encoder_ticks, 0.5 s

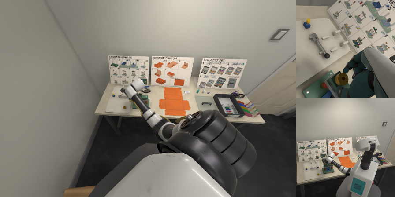R joints 18 10 88 -2 -72 19, 539 -333 133, 0 -1 -100, 94 -34 0, 17, tips 14 24 124, 16 69 125, 6 43 70, -10 40 61, -21 39 55. Torso joints 454. Base. Head -41 51. Camera 48 -54 763, 47 -42 -78, -66 -75 0
2257,2166,3052,2021,1231,2268,17,14,24,124,16,69,125,6,43,70,-10,40,61,-21,39,55,454,0,0,2048,1577,2627

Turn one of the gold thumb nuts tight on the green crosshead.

2255,2161,3055,2010,1232,2288,11,16,29,123,16,64,124,6,43,74,-10,40,65,-21,40,59,454,0,0,2048,1577,2627
